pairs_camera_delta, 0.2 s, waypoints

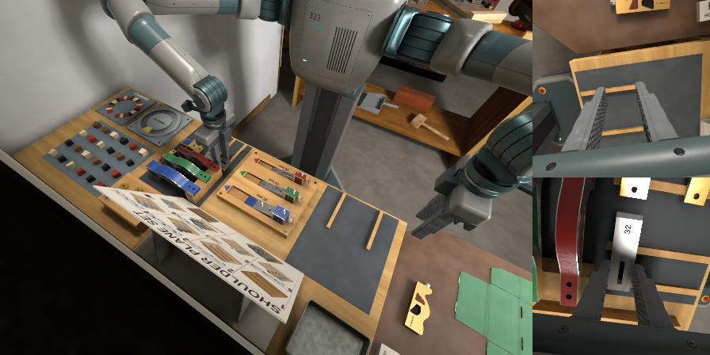R -151 -59 809, -3 58 81, 53 -68 51, 31. L 347 104 530, -4 58 81, -53 68 -51, 40. Base. Camera 649, 3 -58 -81

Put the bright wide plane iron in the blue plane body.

R: position x=+1 y=-11 z=-16 grip=-29 | L: position x=+0 y=+0 z=+0 rotation rx=-0.1 ry=+0.1 rz=+0.0 | base forward=+0 left=+0 turn_left=+0.0
